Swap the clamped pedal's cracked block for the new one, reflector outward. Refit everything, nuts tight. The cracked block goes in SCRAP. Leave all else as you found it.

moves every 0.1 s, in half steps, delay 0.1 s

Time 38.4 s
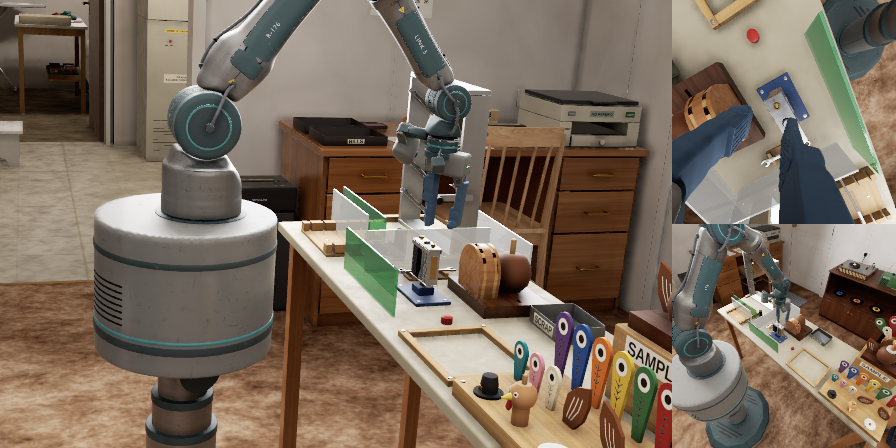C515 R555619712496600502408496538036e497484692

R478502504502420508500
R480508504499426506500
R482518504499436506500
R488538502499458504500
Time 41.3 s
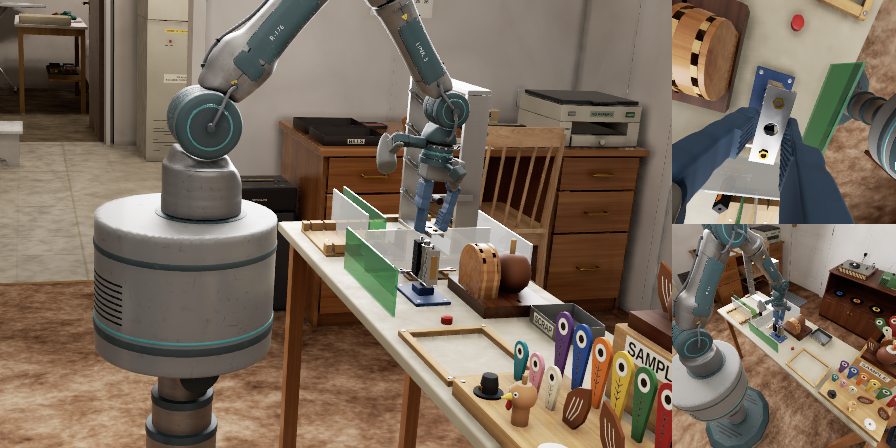C515 R551621712490599497406489468029e499486695

R507492435
R510504427
R509510425
R508512427
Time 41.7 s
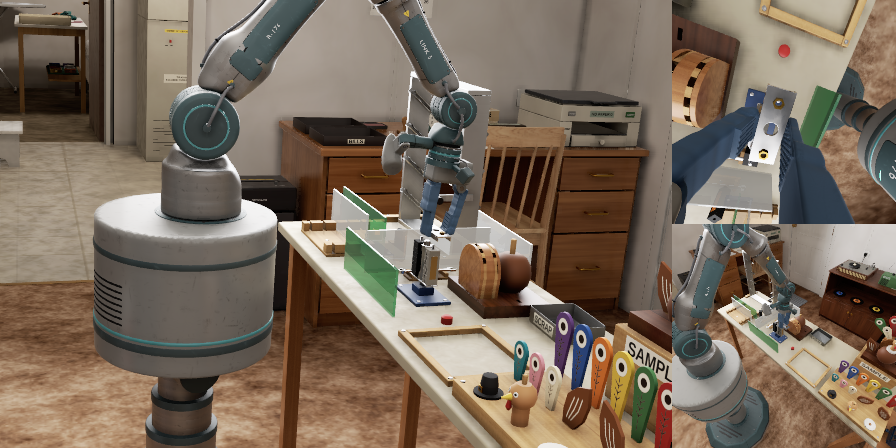C515 R553621698490599497406489468029e499484688

R507514435
R506520442
R506526442
R507530435
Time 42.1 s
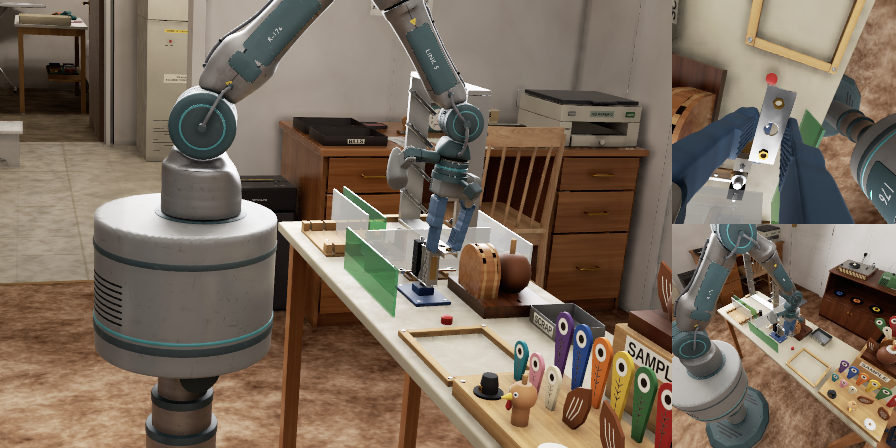C515 R555625684490599497406489468029e503486681

R506532431
R506534431
R509534433
R509532433
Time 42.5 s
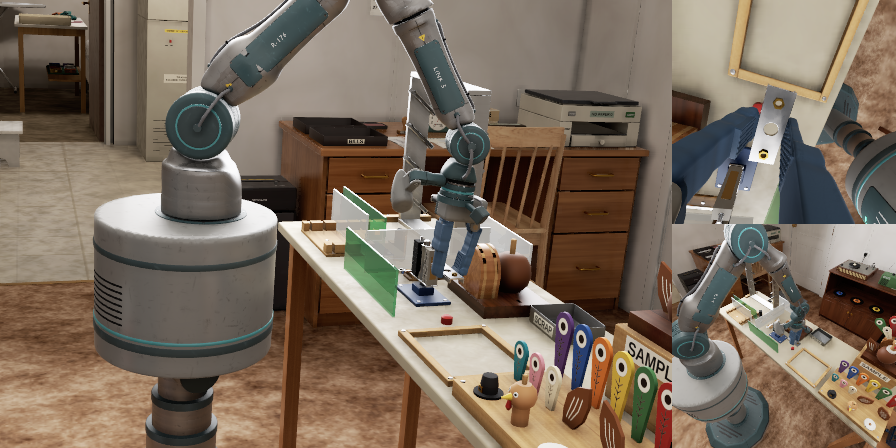C515 R557633669489599497406489468029e508491674

R508532431
R506532431
R508532431
R507536433
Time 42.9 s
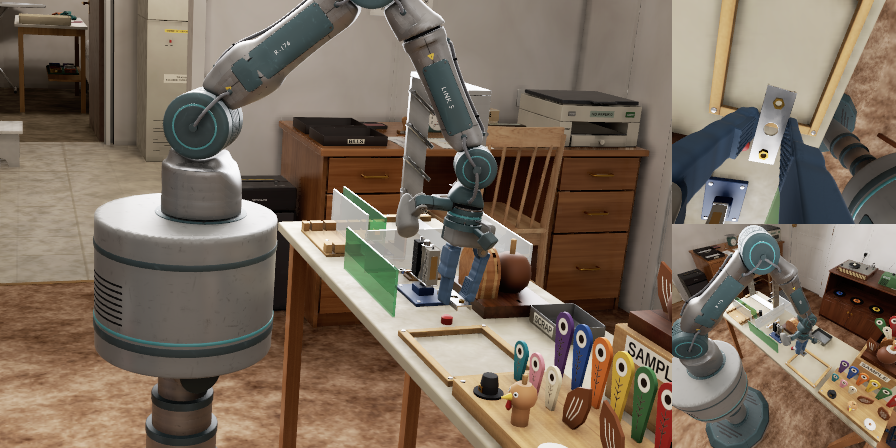C515 R560641654489599497406489468029e514497665

R506544442500500498500
R505550454
R503550473
R500546490
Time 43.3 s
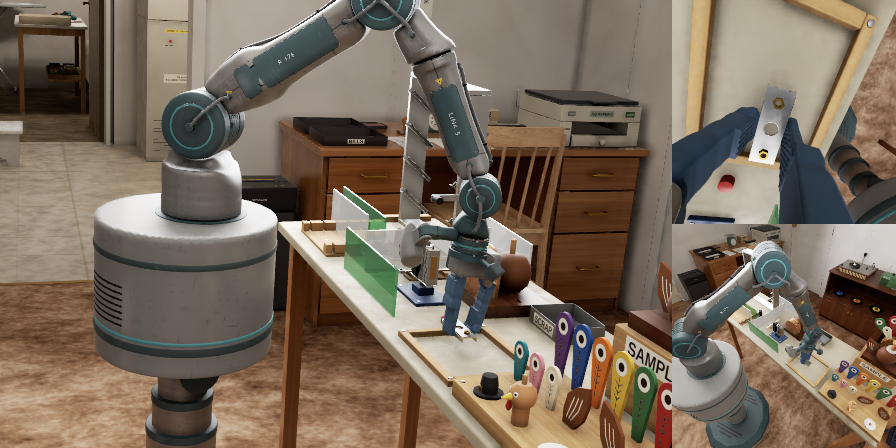C515 R562652642490599497406489468029e519505656

R498532498
R498516498
R498504498
hold
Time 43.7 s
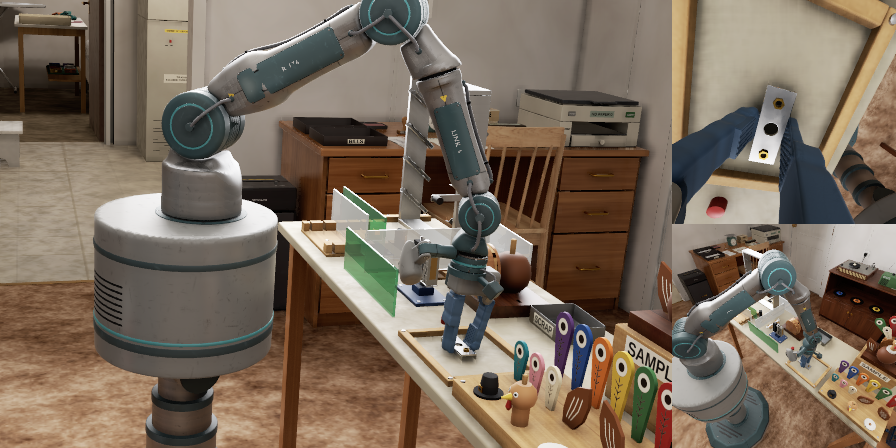C515 R562658641490599497406489468029e523511654

hold
hold
R498498500500500500505
hold
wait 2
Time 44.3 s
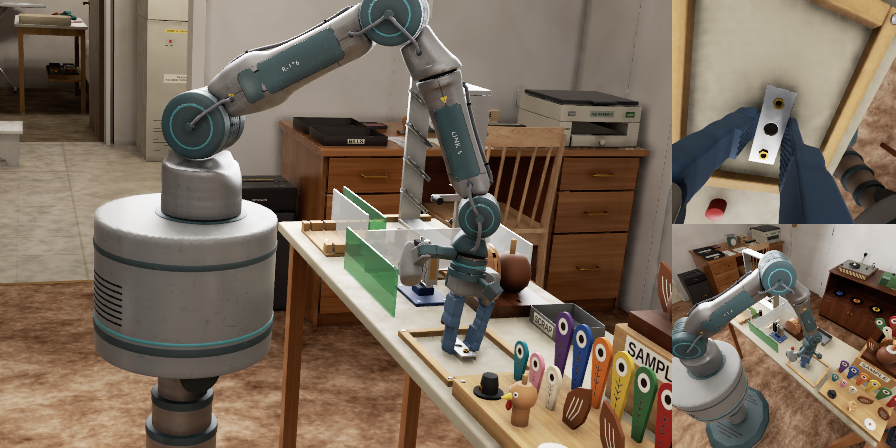C515 R562658641490599497406489468030e523511654

R496490501
R494480501
R494458501
R496432501
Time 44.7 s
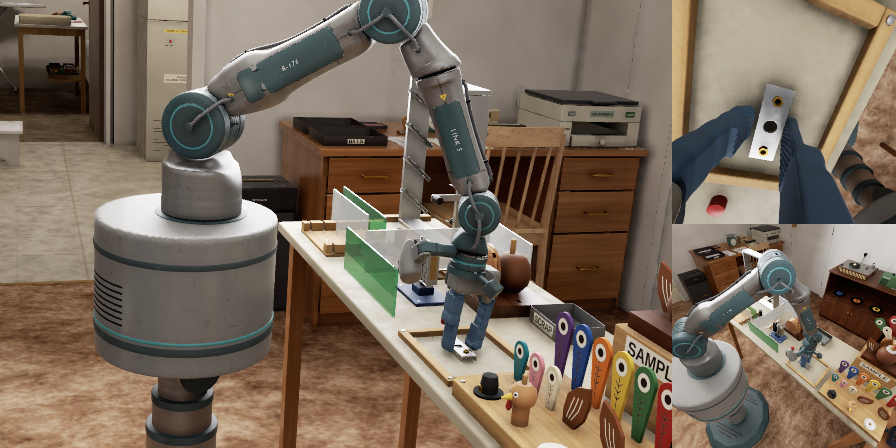C515 R561657641490599497406489468034e522510654

R497420513
R493424536500500498500
R491438565502500498500
R487452588502500498500
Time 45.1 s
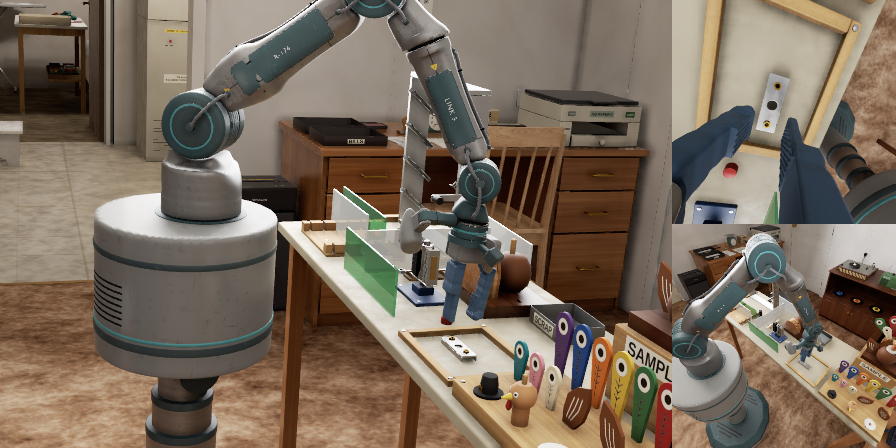C515 R561644643491599497406490468034e515499658

R487462598501500496500
R486464603503500495500
R484464603503500495500
R484466603503500495500
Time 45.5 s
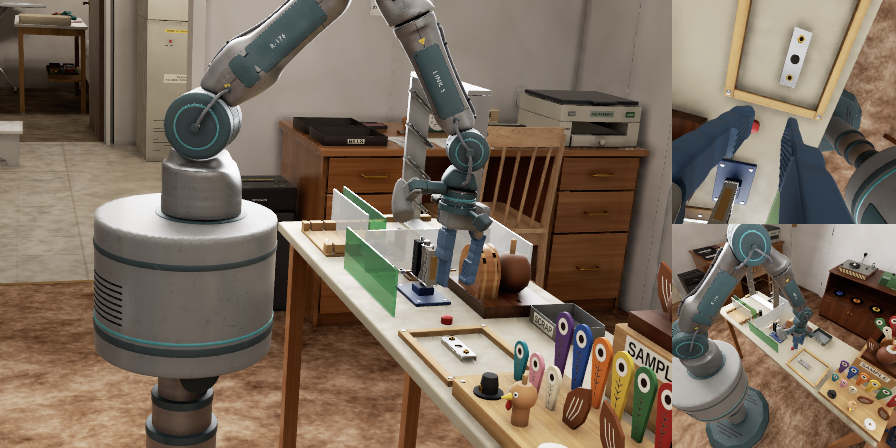C515 R559634662494600497406493468034e508491670

R486466603
R486466603504500497500
R486466601503500495500
R487468597503500495500
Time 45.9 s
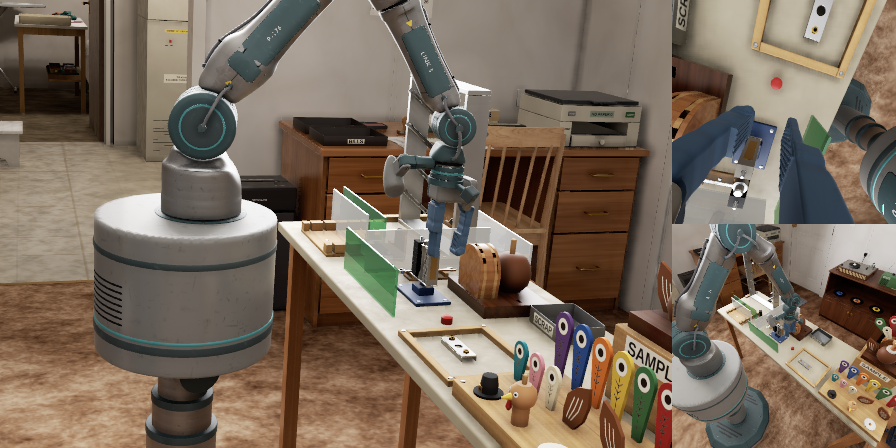C515 R556626687497600498405496468034e501485682

R488486582504500497500
R492516559504500497500
R495548534
R497570513
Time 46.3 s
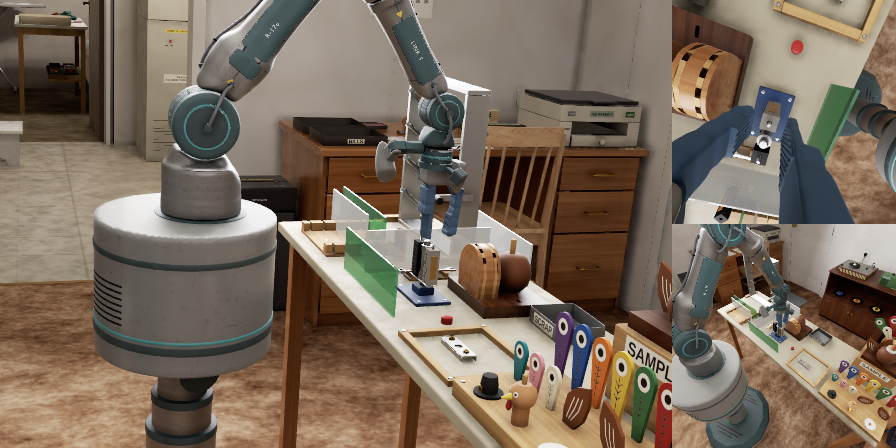C515 R554624705500600499405500468034e498484690

R498566502
R502544502
R502520502
R500506500
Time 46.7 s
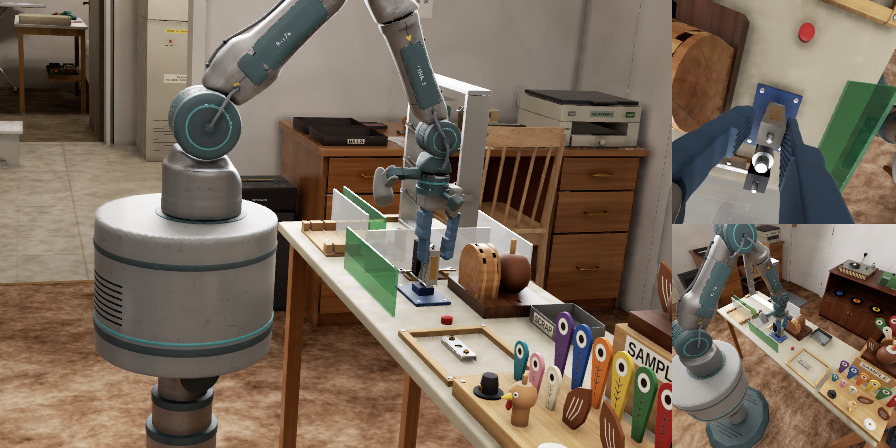C515 R554637707500600500405500468034e506491693

hold
hold
hold
R498498500500500500482
hold
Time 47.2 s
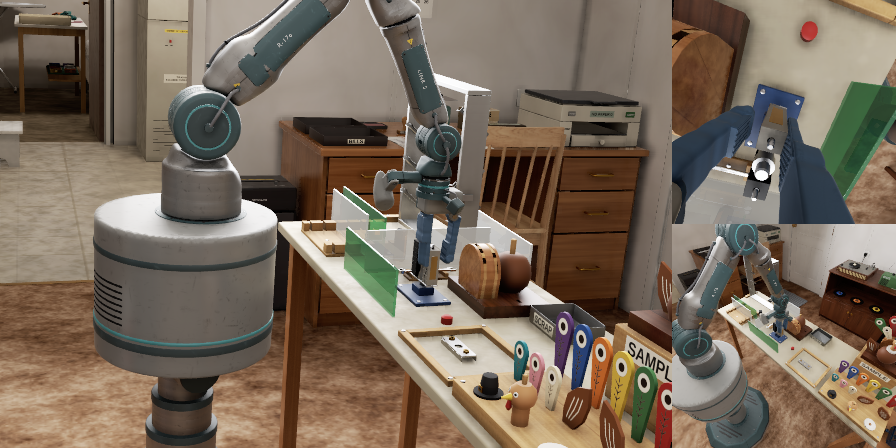C515 R554638707500600500405500468034e507492694

hold
hold
hold
R498496500500500500492
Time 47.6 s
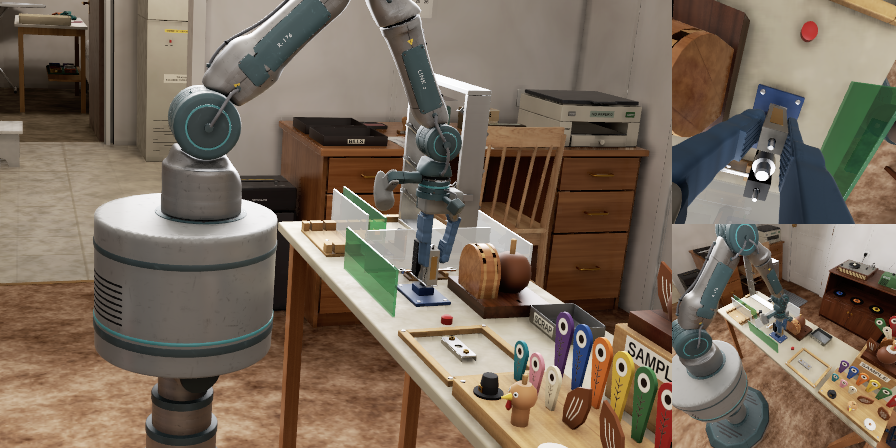C515 R555638707500600500405500468022e507492694

R498490500
R498478500
R498456500
R498428500
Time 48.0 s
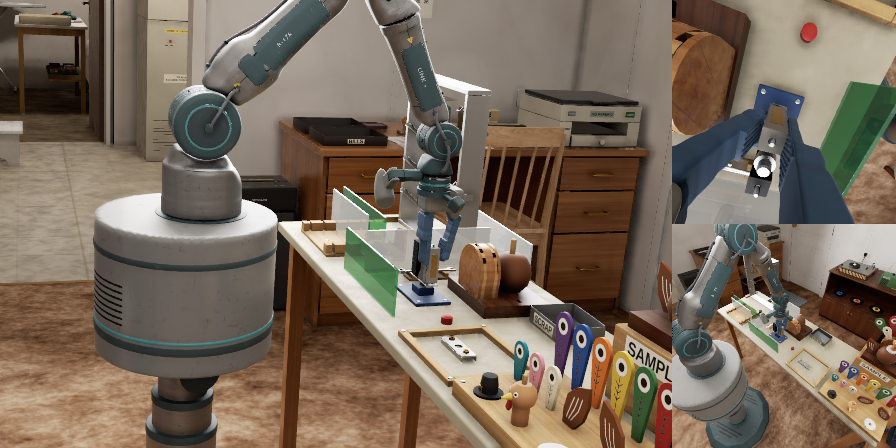C515 R555637707500600500405500468022e506491693

R498408500
R498400500
R505410497500498500500
R521428492500496500500
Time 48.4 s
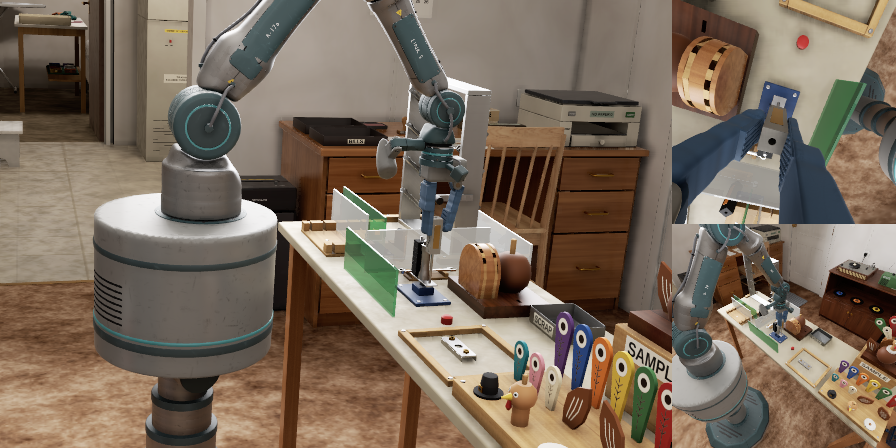C515 R554619707500600500405500468022e495482690

R543458483500492500500
R568488474500488500500
R585508466500486500500
R592514461500486498500
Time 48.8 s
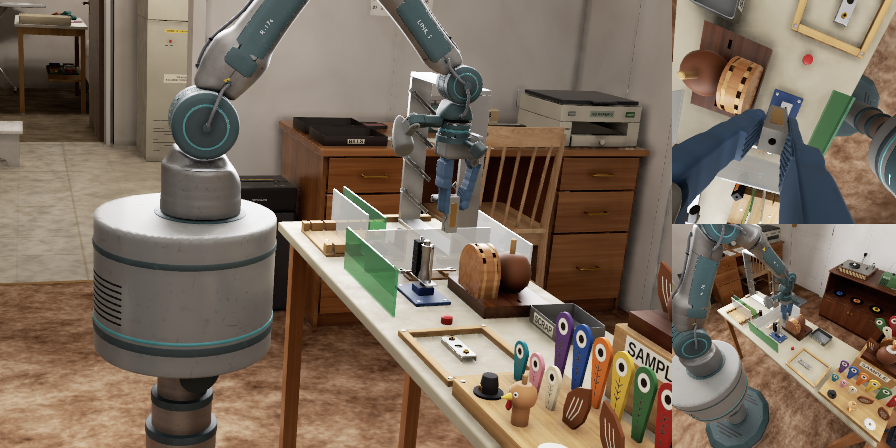C515 R564609703499600500407500462022e495482687

R590516461500484498500
R590520463500484498500
R587530464499486496500
R581544467499486496500
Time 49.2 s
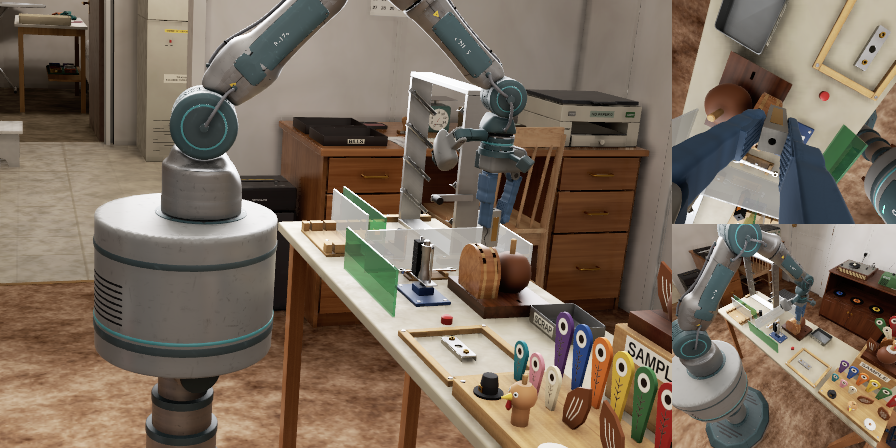C515 R584613695499600501412499452022e509492684

R575554468500486498500
R572560471500488498500
R568560472499488496500
R564558475499488496500
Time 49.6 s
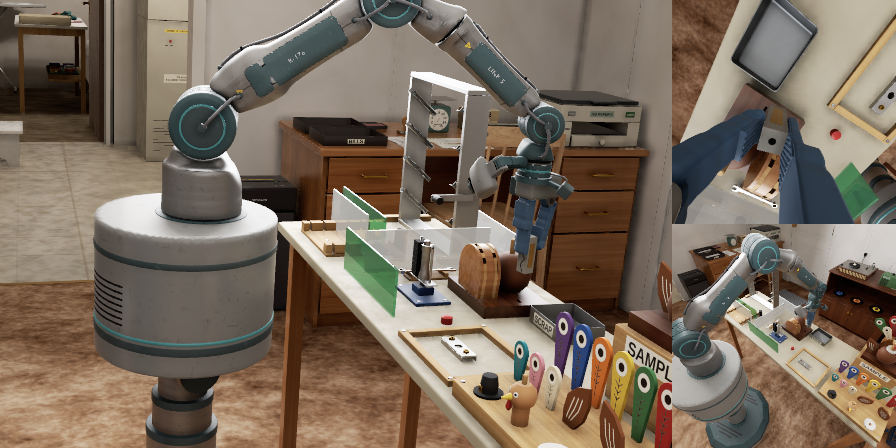C515 R601625688499600501418499443022e523507681

R553546479500492498500
R534530487500494498500
R517514494
hold
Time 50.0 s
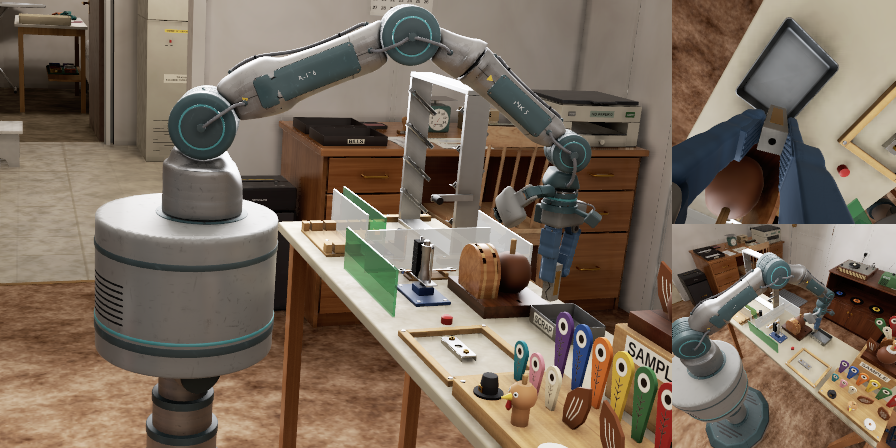C515 R612635683499600500421499438022e532521679

hold
hold
R498498500
R498500498
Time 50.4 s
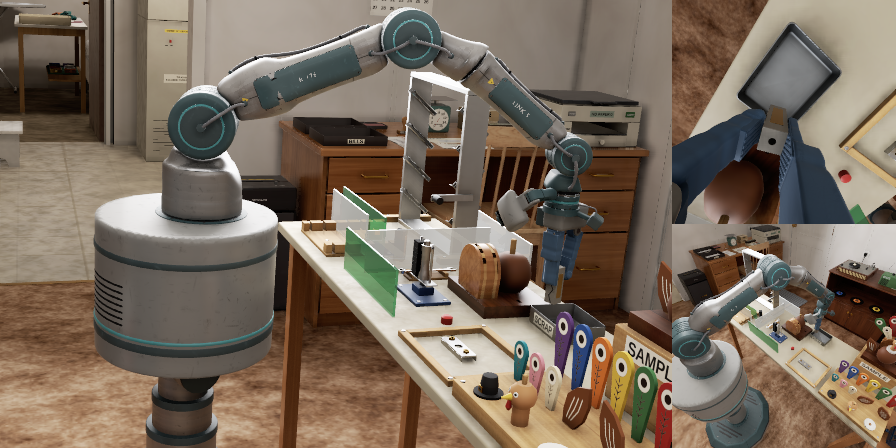C515 R614636683500600500422500437022e532522679

R497510496
R498522492
R499538494
R498546498
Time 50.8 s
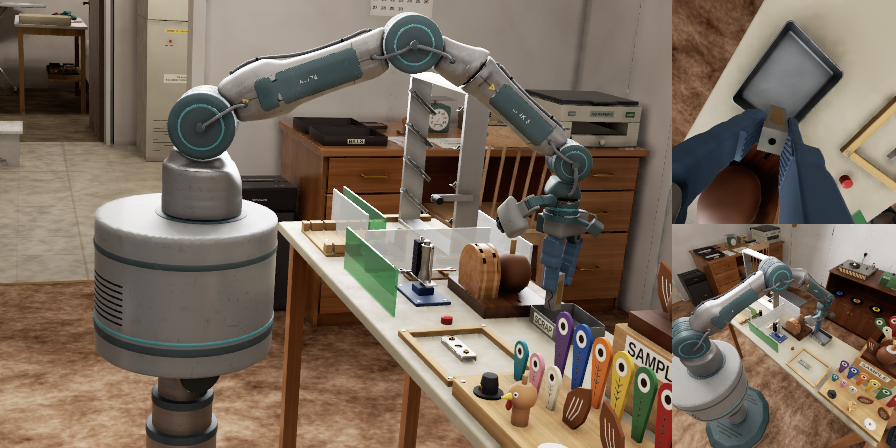C515 R614640682500600500422500437022e533524679

R496536501
R498518500
hold
R496500501
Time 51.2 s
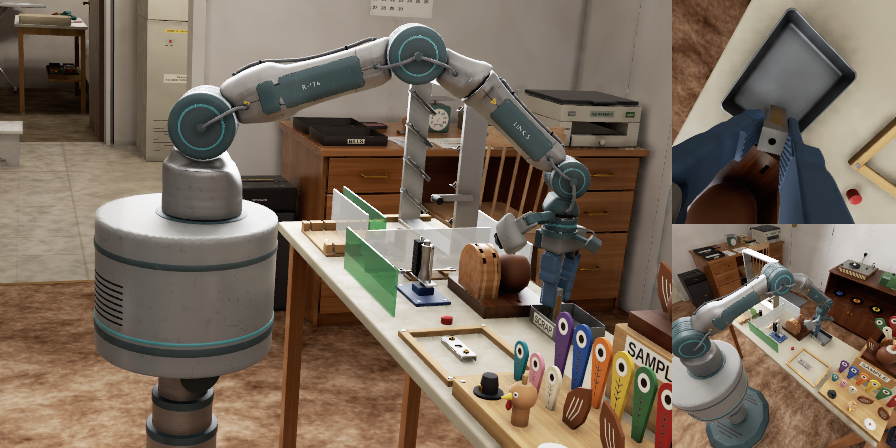C515 R614647682500600500422500437022e535529679

hold
hold
R498500500500500500518
hold
hold
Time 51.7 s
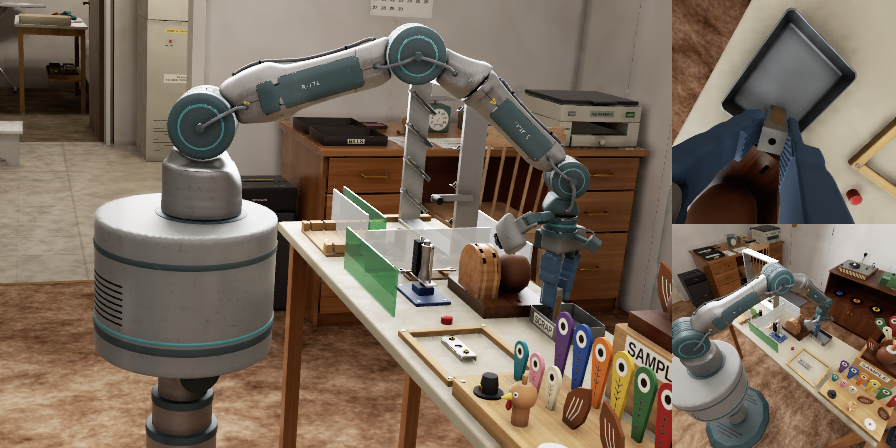C515 R614647682500600500422500437025e535529679

hold
R496488499
R493478497
R493456497
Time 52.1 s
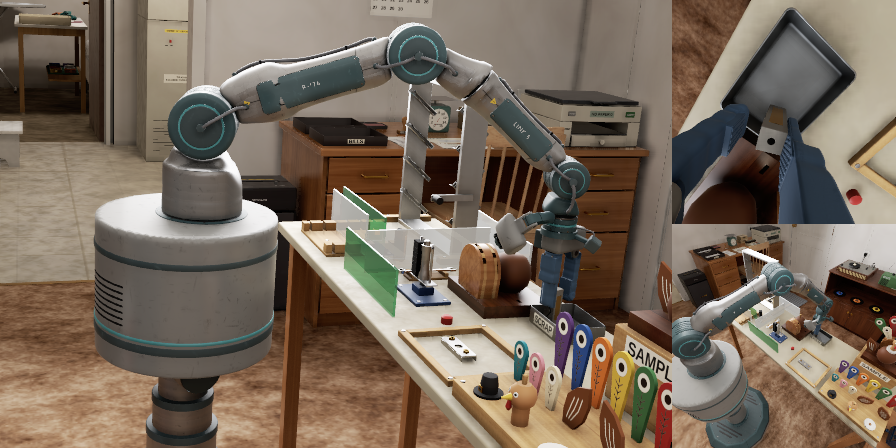C515 R614647682500600500422500437040e535529679

R496430499
R491410506
R481408518498498500500
R463422538498494498500
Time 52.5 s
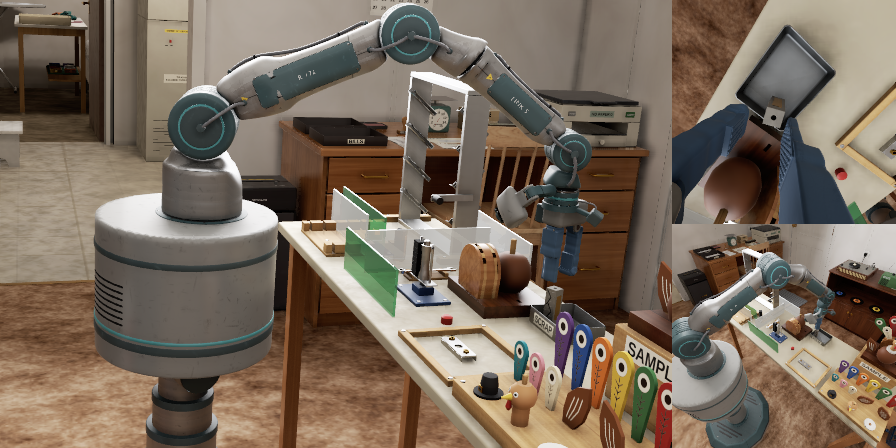C515 R613632682501600500422500437040e531520678

R441444561498490498500
R428460576496486499500
R423466581495486497500
R423470583497488496500
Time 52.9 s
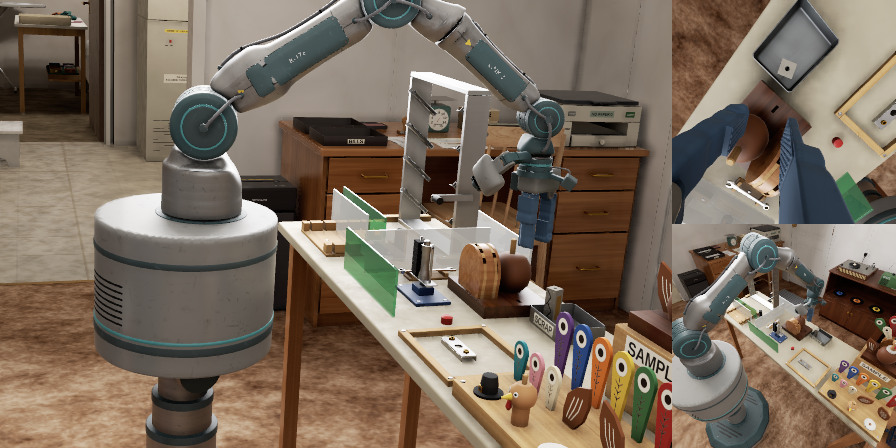C515 R600621696502600497428500431040e521505685

R425472585498488498500
R428478588498486498500
R430482590497484496500
R431484592497486496500
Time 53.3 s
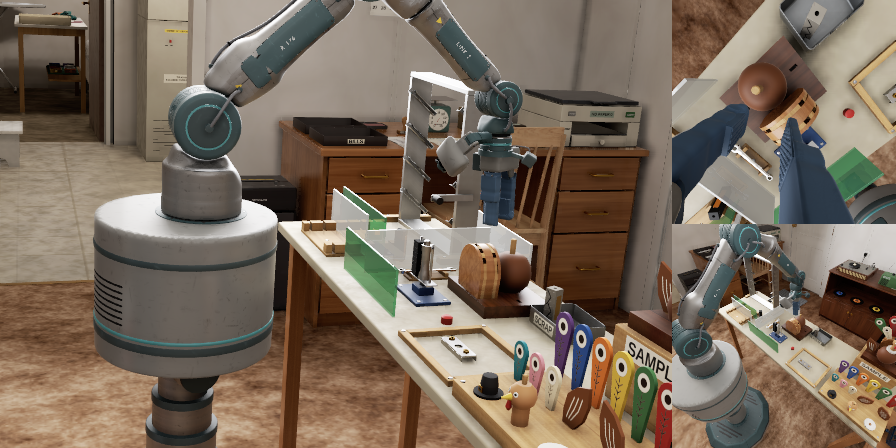C515 R585616715506600495435500424040e510495694

R433484593497486496500
R435486593497486496500
R436488595497486496500
R434488595497486496500
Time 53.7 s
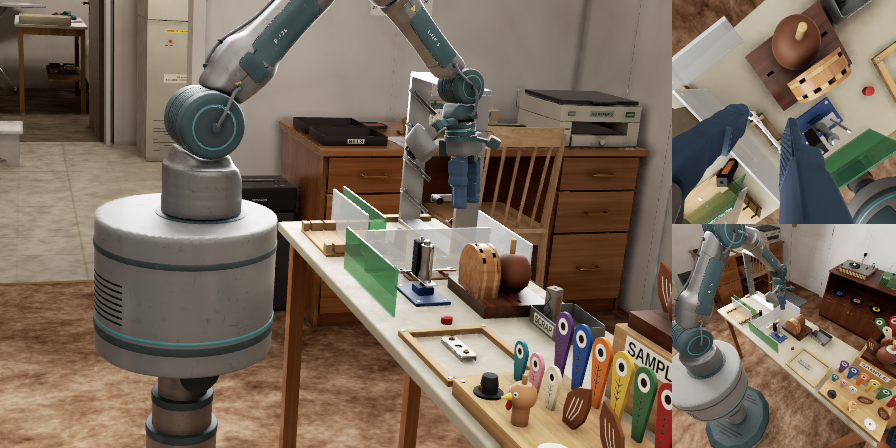C515 R571613735510599493443500418040e500489704

R434488595497484496500
R433486593499484496500
R435486593499486496500
R438496588499488496500
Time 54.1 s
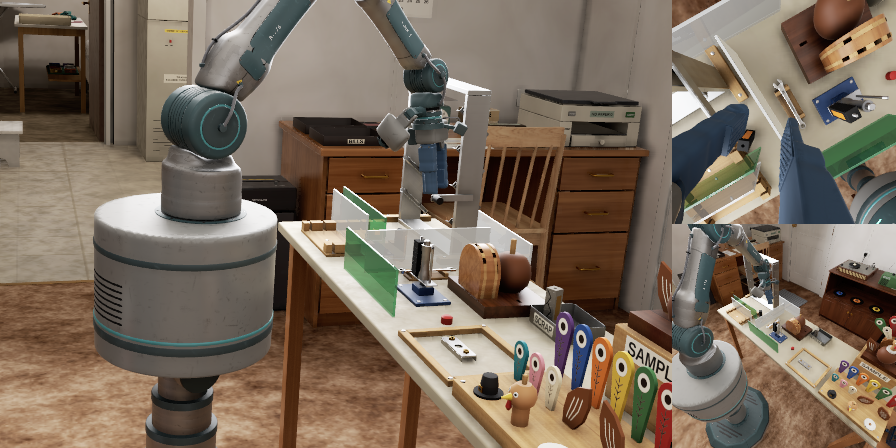C515 R557611756514599492453500412040e491487714

R445512581499488496500
R459536559500490498500
R476564533500494500500
R488582513
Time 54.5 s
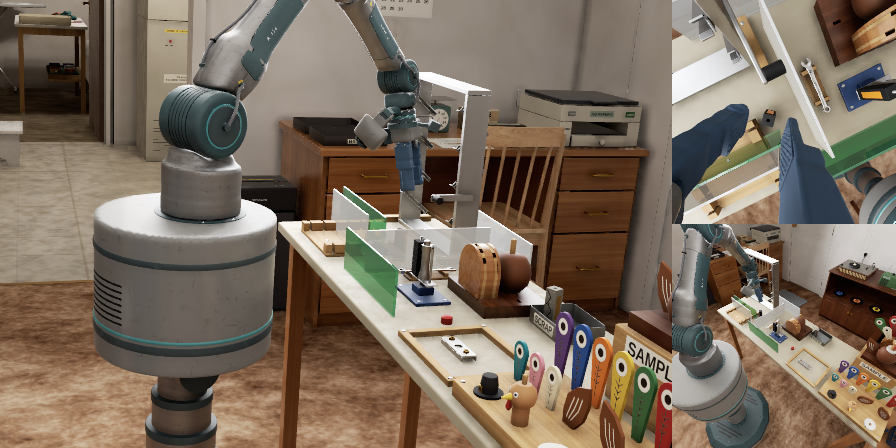C515 R547616772517598492460499408040e486489723

R496584501502498500500
R497570496
R497548496
R500524498
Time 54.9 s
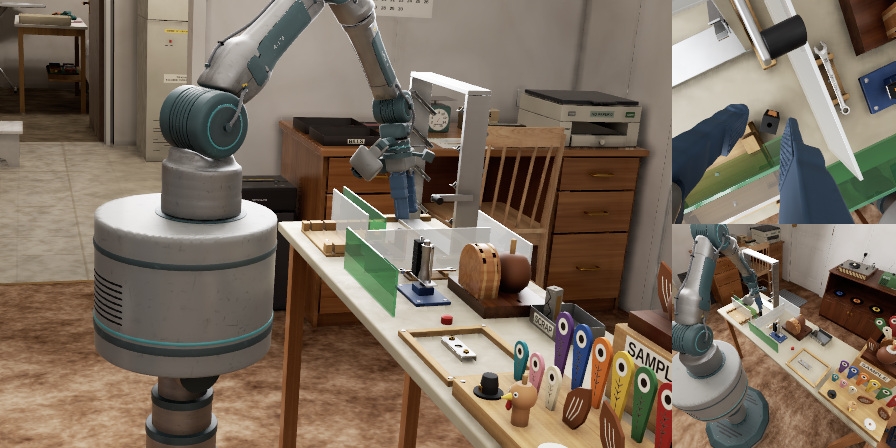C515 R546633772517598492461500408040e491498730

hold
R500498498
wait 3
R500498498
R502498498
hold
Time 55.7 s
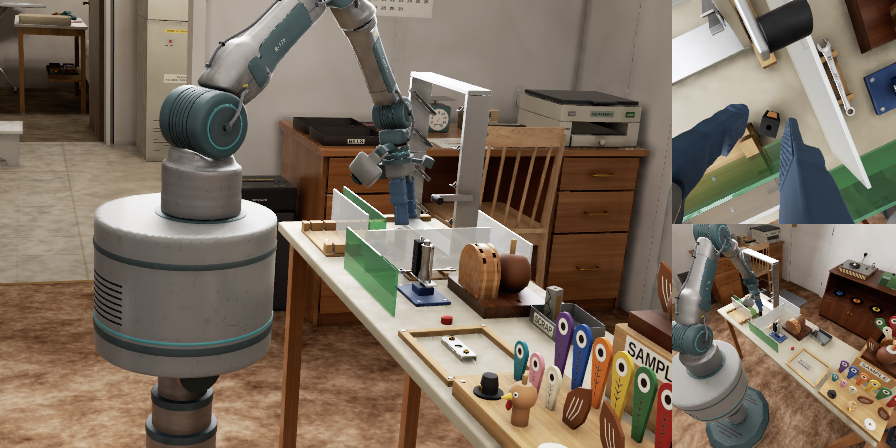C515 R546635772517598492461500408040e492500731

hold
hold
R500506498500498500500
R500518498500496500500
R500534498500496500500
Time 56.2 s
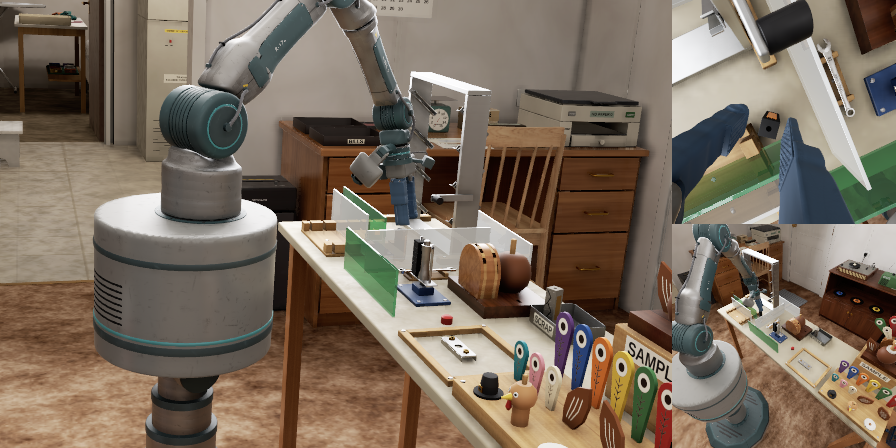C515 R546636772517598493461500408040e493500732

R500542498
R500534502
R501520506
R501508504
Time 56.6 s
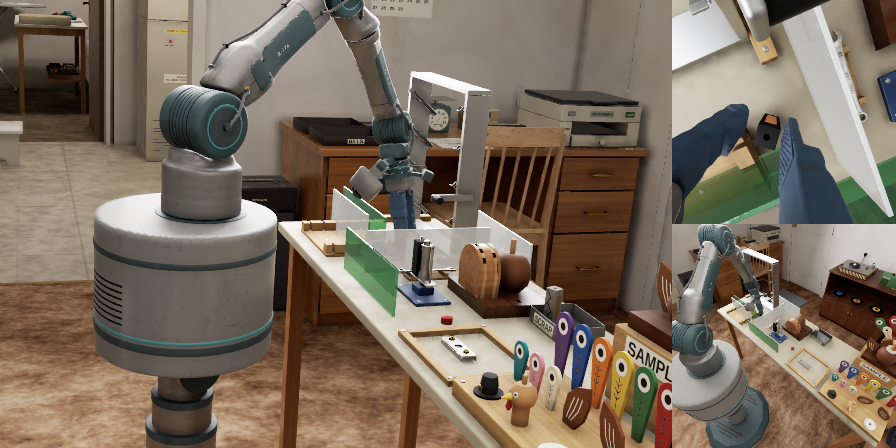C515 R547644773517598493463499407040e496505735

hold
hold
hold
R500496498500498500476
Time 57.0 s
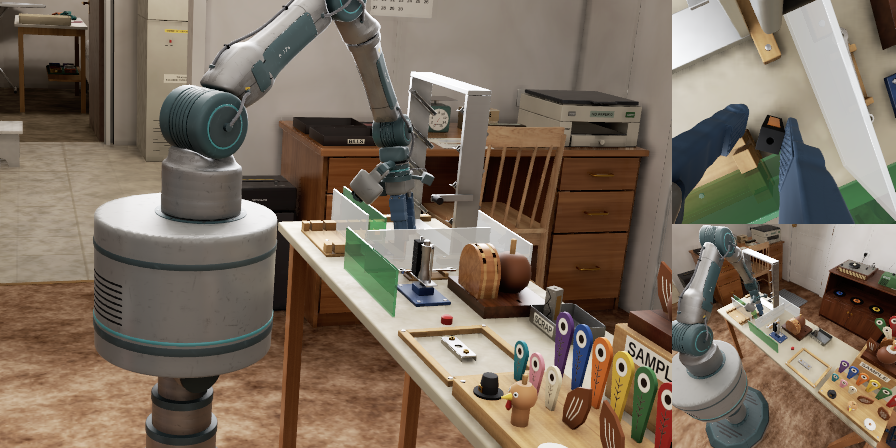C515 R547645773518598493463500407040e496507735

hold
hold
R498498498
hold
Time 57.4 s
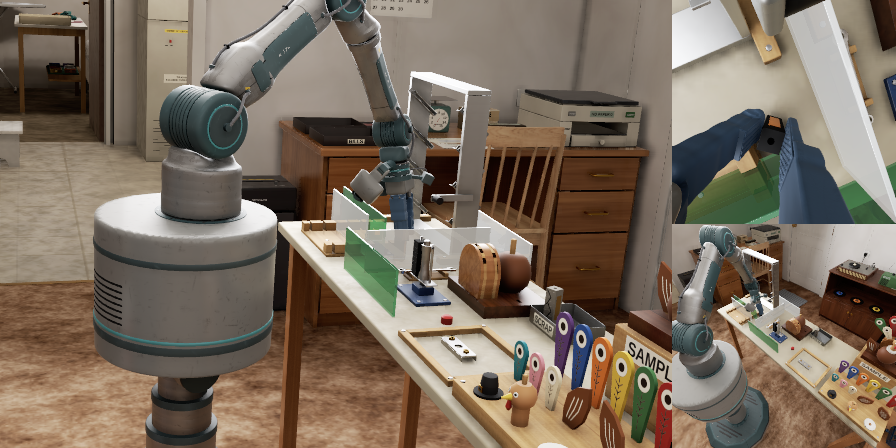C515 R547645773518598493464500407023e496506735

hold
R500490498500502500492
R500476498
R500450500502500500500
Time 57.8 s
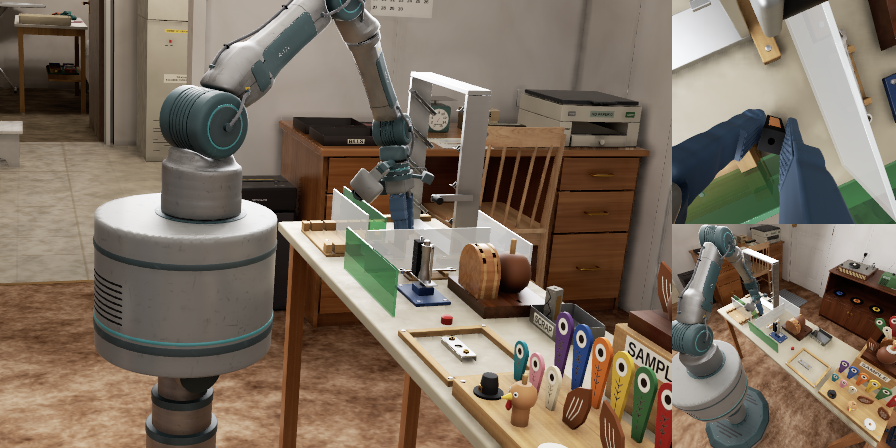C515 R547644773518598492463499407022e496506735

R498422498
R500400498
R500392498
R501394494498502500500
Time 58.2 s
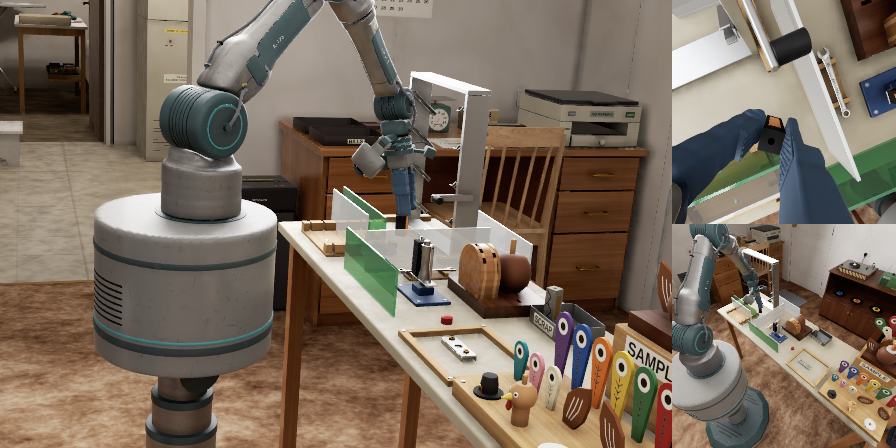C515 R547627773518598494464501407022e491497729

R503400483498506500500
R506422460500514500500
R508452429500526500500
R511478404500534500500
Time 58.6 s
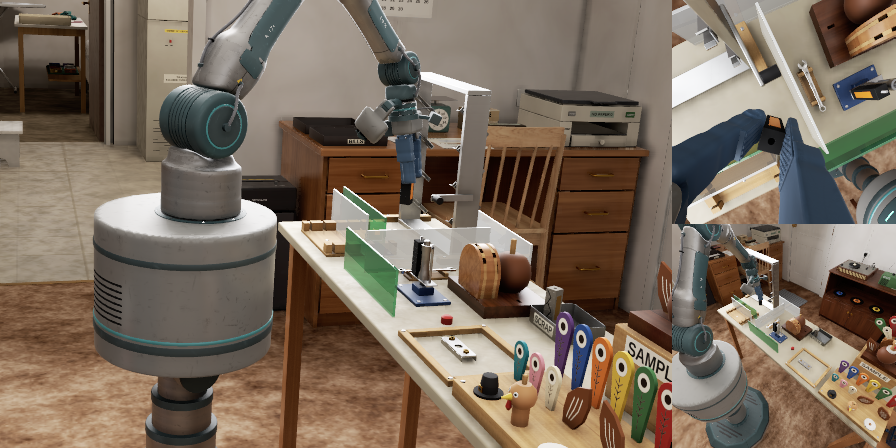C515 R548608767517598492456500410022e484487720

R513492391498538500500
R514498389498540500500
R512500389498540500500
R512498387498540500500
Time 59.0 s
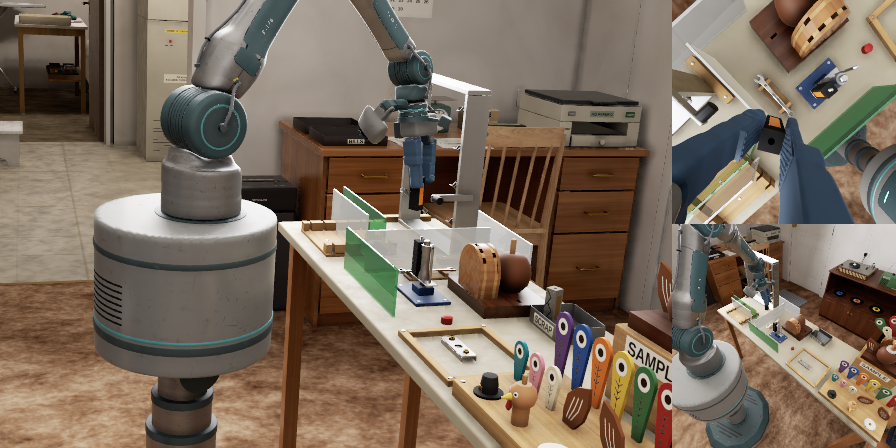C515 R551607744514598488433500426022e484482710

R512498387498540500500
R512498389498540500500
R513500391498540500500
R510502400498536498500
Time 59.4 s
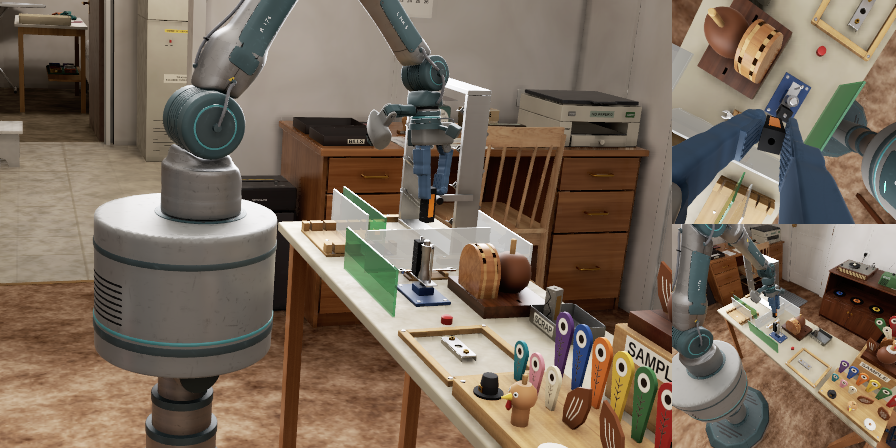C515 R554607720509598484414499449022e486479700

R508504417498530498500
R505512444498520500500
R503522473498510500500
R500524492
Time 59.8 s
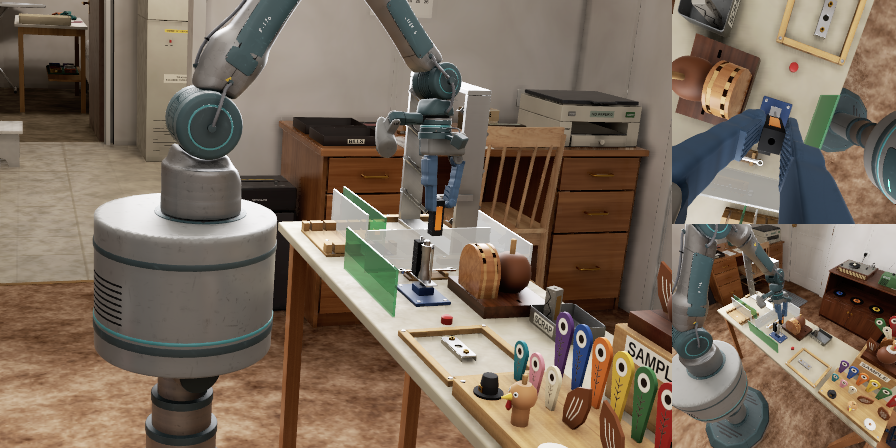C515 R556610705505598482406499467022e489479693

R498514498
R496504501
hold
hold
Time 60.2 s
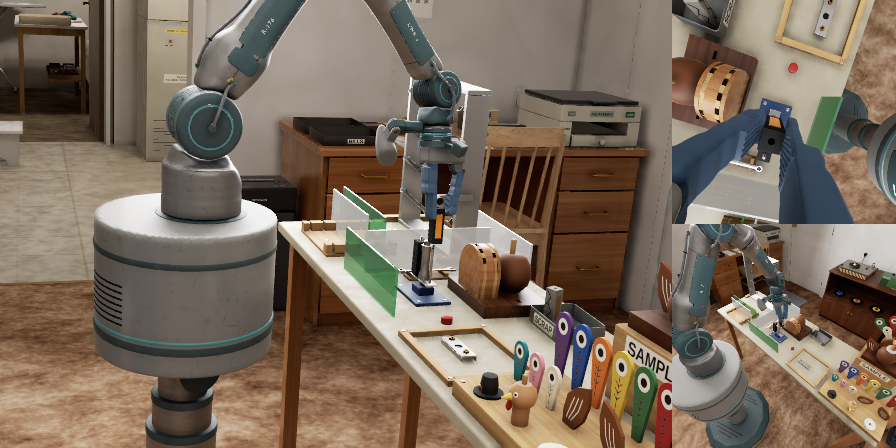C515 R556613704505598481405499468022e491480694

hold
hold
hold
R496498501
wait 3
R496502501
R496506501500500502500
R496508499
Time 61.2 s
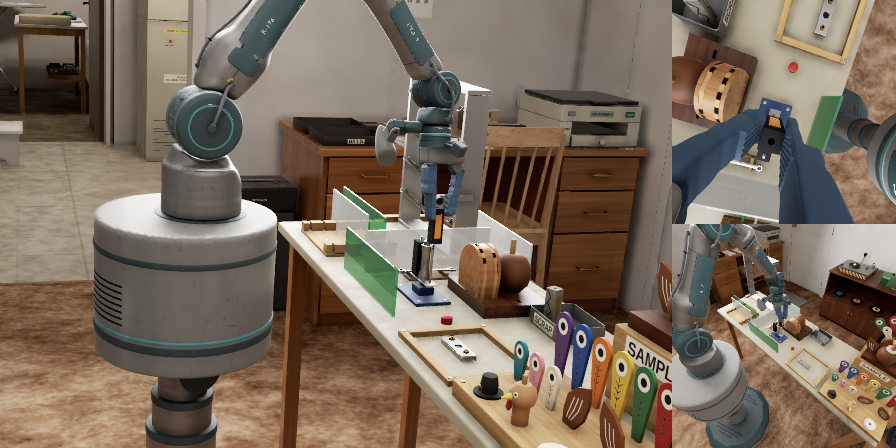C515 R555614704505598481405499468022e491481694

R498506498
R498506498
hold
hold
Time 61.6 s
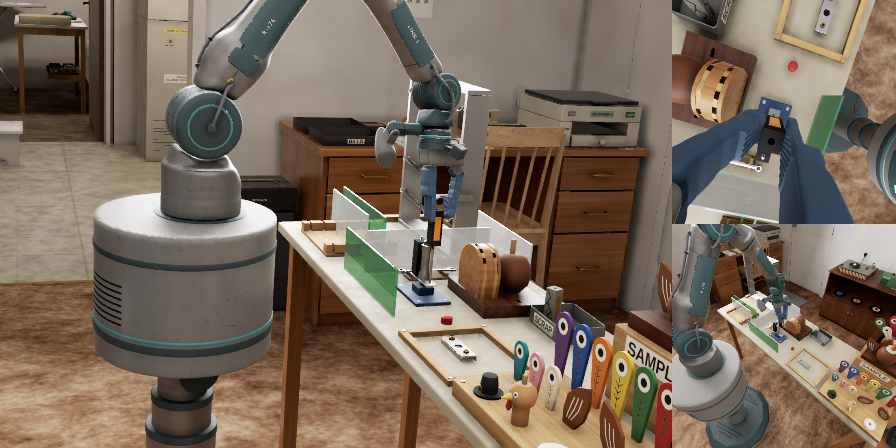C515 R555614704505598482405498468022e492481694

R498504498
R497502496
hold
R495500497
R494496499
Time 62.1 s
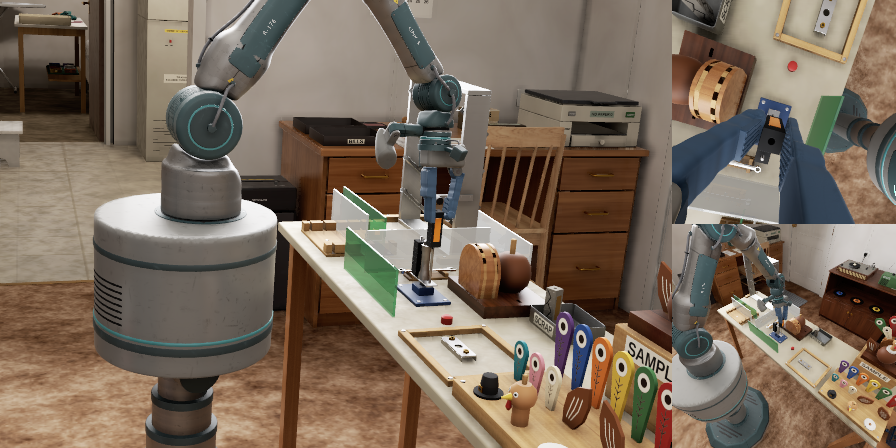C515 R555615704504598481405498468022e492481694

R495496503
hold
R497498505
R499498504
